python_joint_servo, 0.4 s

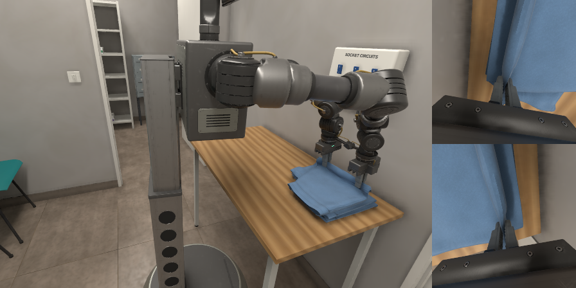R joints 89 9 -126 64 -50 7 51, 652 -159 889, 16 3 -99, 97 15 16, 7. L joints 87 -10 -126 52 -57 9 79, 628 17 888, 17 2 -99, -97 -15 -17, 7. Torso joints 826. Base. Camera -102 -771 1397, 21 88 -41, 97 -22 3
right.servo_j([1.552, 0.165, -2.195, 1.121, -0.880, 0.114, 0.896])
right.gripper.move(0.007)
left.servo_j([1.514, -0.183, -2.203, 0.915, -0.987, 0.150, 1.372])
left.gripper.move(0.007)
torso.move(0.826)
base.move(0.000, 0.000, 0.000)

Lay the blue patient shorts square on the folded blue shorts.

right.servo_j([1.505, 0.117, -2.217, 0.986, -0.856, 0.160, 0.847])
right.gripper.move(0.006)
left.servo_j([1.447, -0.217, -2.199, 0.751, -0.994, 0.170, 1.271])
left.gripper.move(0.005)
torso.move(0.825)
